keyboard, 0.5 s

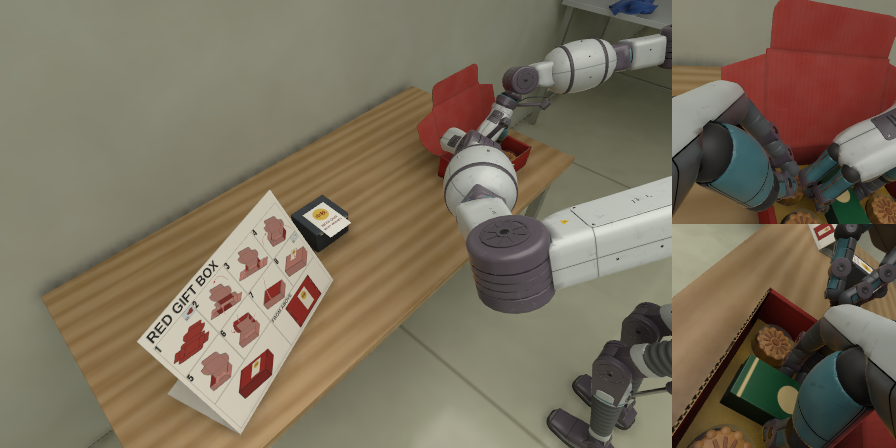R 443 869 1100, -2 100 -1, -76 -2 -65, 44, tips 22 26 153, 29 90 154, 7 91 154. L 359 782 1023, 50 74 44, 65 0 -76, 0, tips 21 -50 153, 30 -65 155, 6 -64 154. Base. Camera 1697, -3 72 69, 100 4 0

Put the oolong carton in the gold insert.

R> x15 middle -1 -1 0 L> d1 r1 w1
